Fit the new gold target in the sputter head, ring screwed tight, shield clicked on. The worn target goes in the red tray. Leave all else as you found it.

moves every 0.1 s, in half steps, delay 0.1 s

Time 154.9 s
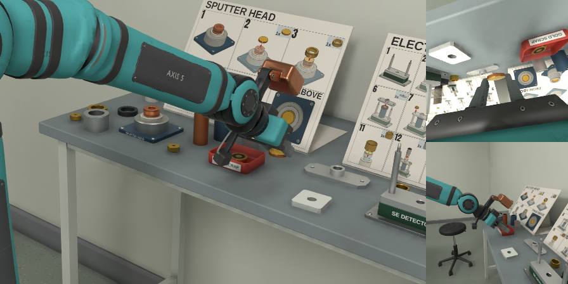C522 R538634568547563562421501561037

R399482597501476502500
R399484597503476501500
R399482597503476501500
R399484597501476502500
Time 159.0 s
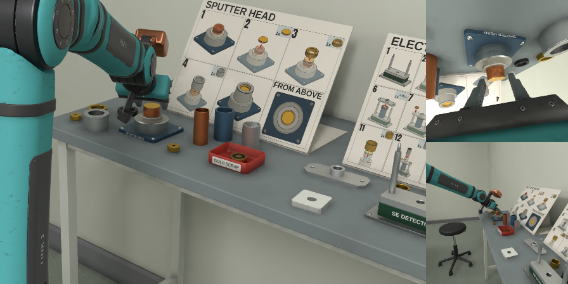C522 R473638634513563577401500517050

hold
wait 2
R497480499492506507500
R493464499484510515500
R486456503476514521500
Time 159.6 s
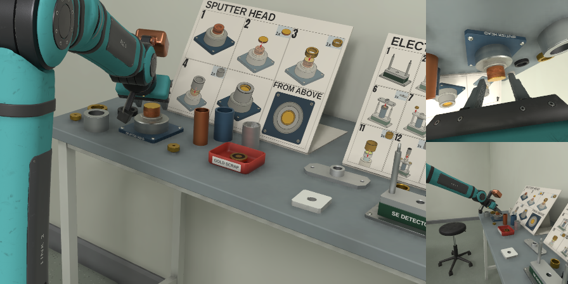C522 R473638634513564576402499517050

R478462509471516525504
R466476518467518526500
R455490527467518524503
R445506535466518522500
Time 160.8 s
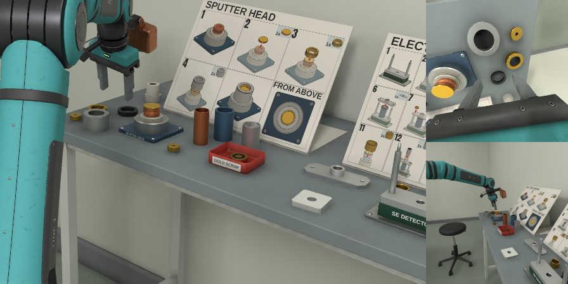C522 R449638650501596527417486554065

R440522538463522504500
R455522527471520503500
R474522515479516502500
R488514503487510501500
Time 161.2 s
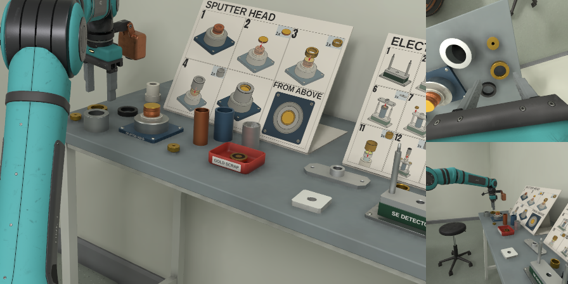C522 R439643657500600506426497567068

hold
hold
hold
R501496497
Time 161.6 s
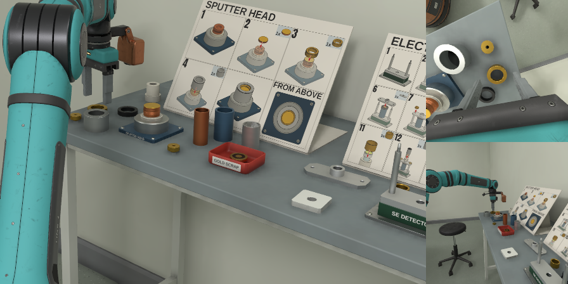C522 R437645658500600500429500570068

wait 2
R501518497500500500493
R499540498500500500492
R499550498
R499542498
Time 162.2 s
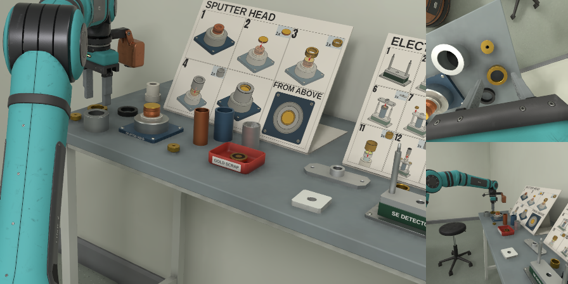C522 R438648658500600500429500570060

R500522496
hold
hold
hold
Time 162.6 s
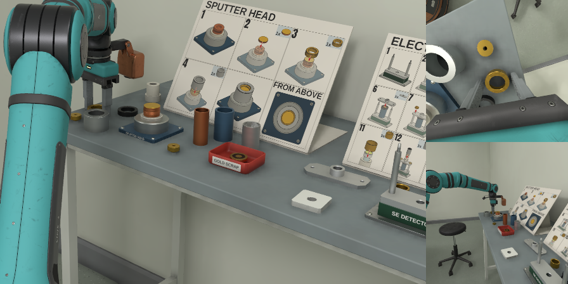C522 R438653658500600500429500570060

R499498498500500500460
R499498498500500500460
R499496498500500500460
R499496498500500500490
R499496498500500500490
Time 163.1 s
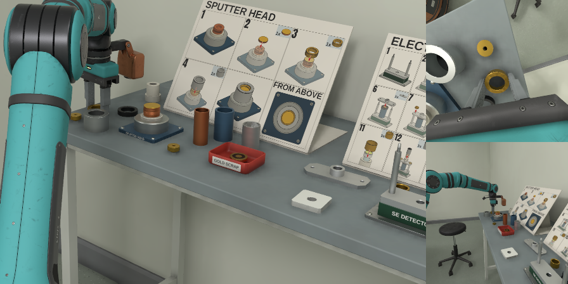C522 R438654658500600500429500570047

R499496498500500500490
hold
R501496497
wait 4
R501484497502486499500
R504472494502474499500
R509462490500462500500
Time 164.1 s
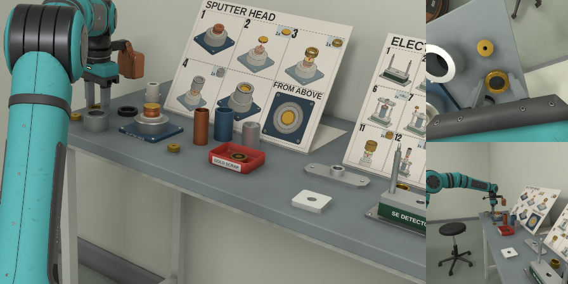C522 R438653658500600500427500569047

R517460484500456500500
R526464479500452500500
R534468473501452502500
R537472470501452502500
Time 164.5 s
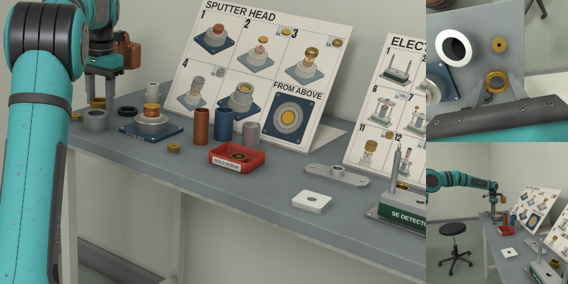C522 R440648656500600500413500549047

R541476468500452500500
R541476468500452500500
R540474466500452500500
R541476468500452500500
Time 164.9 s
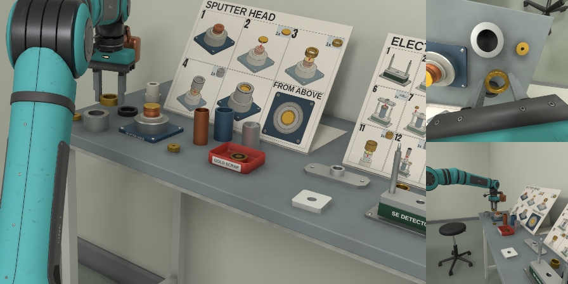C522 R447644652500600500403500523047

R541476468500452500500
R541474468500452500500
R540474466500454500500
R543476467500454500500
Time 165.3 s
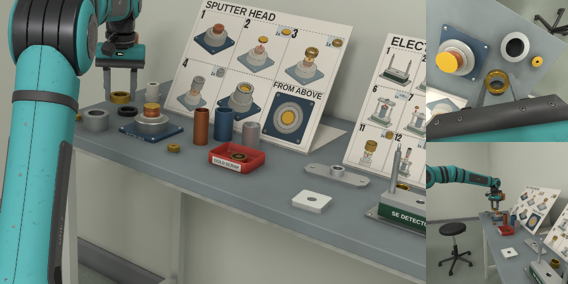C522 R454640646500600500400500494047

R543474467500452500500
R541474468500452500500
R540474466500452500500
R542476466500452500500
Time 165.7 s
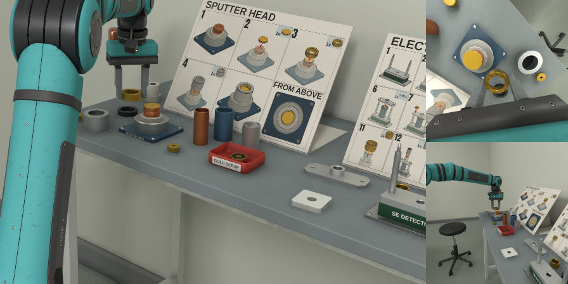C522 R461637641500600500406500467047

R542476466500452500500
R541478468500452500500
R538482472500452500500
R531492476500452500500
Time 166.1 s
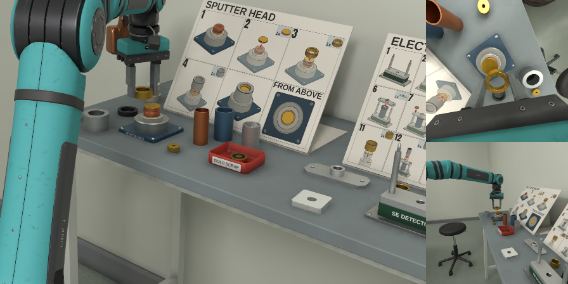C522 R468633636500600500419500442047

R522502480500454500500
R514512486500462500500
R507514491500472500500
R502510495500484500500
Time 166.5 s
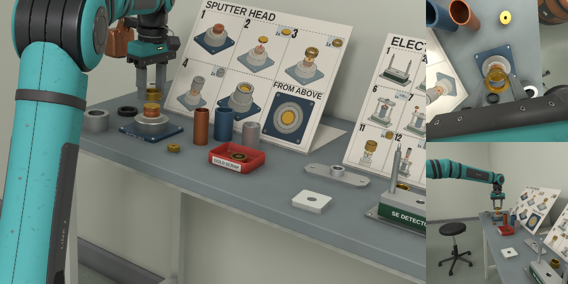C522 R472634633500600500437500422047

R501502497
hold
hold
hold
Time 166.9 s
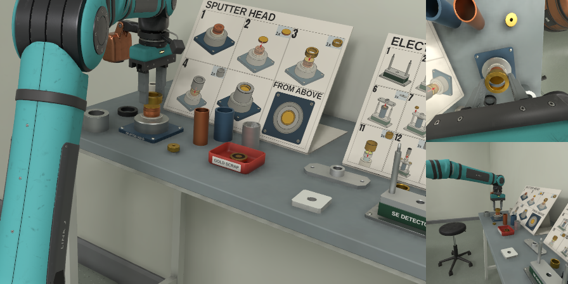C522 R473635633500600500443499418047

R499496498502500499500
hold
hold
hold
R501508497
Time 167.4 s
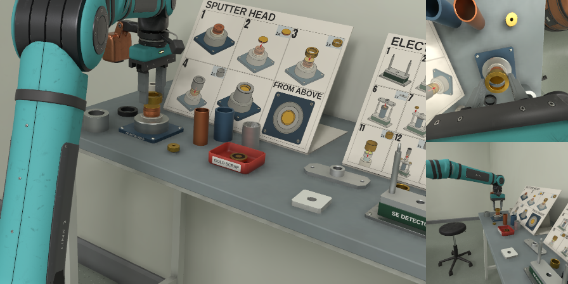C522 R472635633500600500443500418047

R501518497
R501522497
R499518498
R500508500
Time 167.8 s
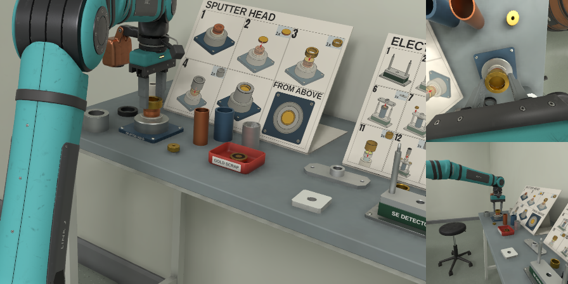C522 R473638633500600500443500418047

hold
R497498499
R497496497
R498496494
R499496492
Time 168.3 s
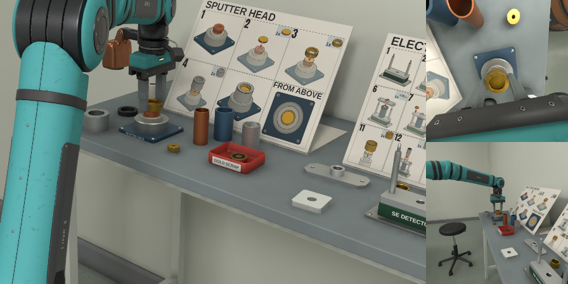C522 R472640633500600500443500418047

R504496494
R505498496
R503498501
R499498503
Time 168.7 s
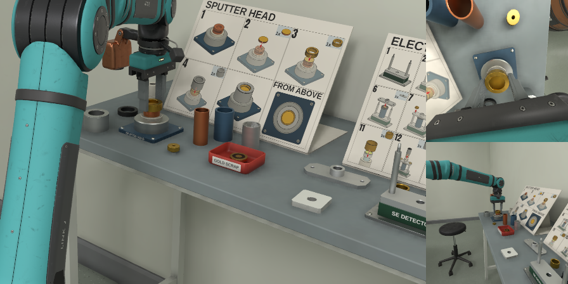C522 R473639633500600501443500418047

R496498502
R495496498
R498496494
R501496491
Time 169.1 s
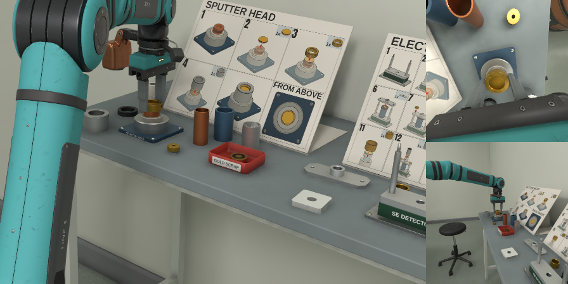C522 R472640633500600500443500418047

R504496494
R505496496
R502498499
R501498502
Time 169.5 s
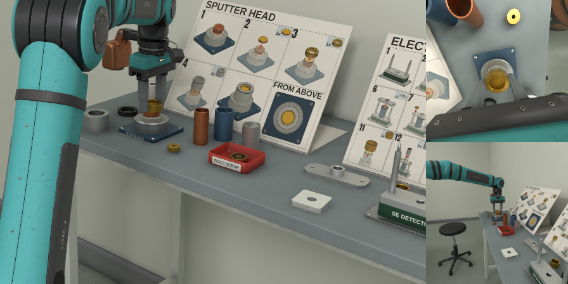C522 R473640633500600501443500418047

R496498502
R495498498
R497500497
R500502496
